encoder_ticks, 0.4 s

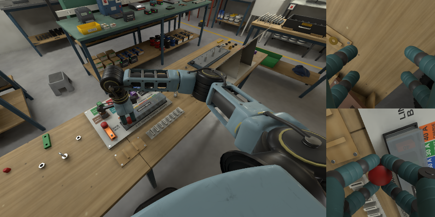R joints 75 23 -78 93 -104 96 -109, 468 -46 984, 0 0 -100, 100 -6 0, 0, tips 19 -8 130, 19 8 130, -19 8 130, -19 -9 130. L joints 115 100 -103 126 -87 101 -100, 334 401 1068, 0 -1 -100, -60 -80 1, 54, tips 18 36 131, 19 -35 131, -19 -36 131, -19 35 131. Torso joints 755. Base. Head -28 51. Camera 120 -34 1449, 55 -30 -78, -47 -88 0
2899,2306,1157,3101,867,3144,810,0,19,-8,130,19,8,130,-19,8,130,-19,-9,130,3353,3190,872,3487,1062,3199,912,54,18,36,131,19,-35,131,-19,-36,131,-19,35,131,755,0,0,2048,1727,2630

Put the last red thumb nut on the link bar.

2939,2126,1101,2939,882,3103,276,0,18,-5,129,19,2,127,-19,2,128,-19,-3,127,3354,3190,872,3488,1063,3199,914,54,19,35,131,19,-36,131,-19,-36,131,-19,35,131,755,0,0,2048,1729,2630
